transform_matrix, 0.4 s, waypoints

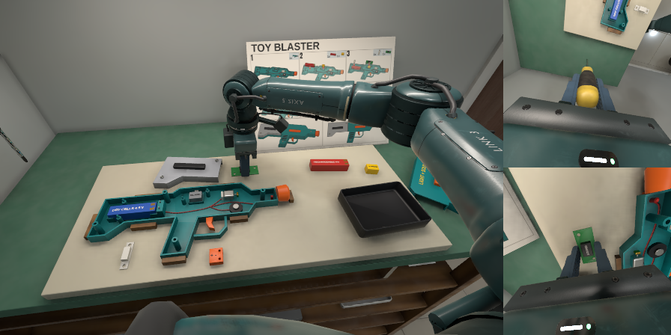R 541 -157 37, 0 0 -100, -98 21 0, 27. L 586 277 300, 0 -1 -100, -98 21 0, 29. Base. Head -19 43. Camera 108 -27 458, 69 -24 -68, -33 -95 0
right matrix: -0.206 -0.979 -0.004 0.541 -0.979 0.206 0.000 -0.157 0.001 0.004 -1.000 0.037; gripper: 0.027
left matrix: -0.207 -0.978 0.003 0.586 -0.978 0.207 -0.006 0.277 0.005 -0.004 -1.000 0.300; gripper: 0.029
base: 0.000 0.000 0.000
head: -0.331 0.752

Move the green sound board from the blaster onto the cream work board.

right matrix: -0.206 -0.979 -0.004 0.542 -0.979 0.206 0.000 -0.157 0.000 0.004 -1.000 0.071
left matrix: -0.207 -0.978 0.004 0.586 -0.978 0.207 -0.006 0.277 0.005 -0.005 -1.000 0.300; gripper: 0.000
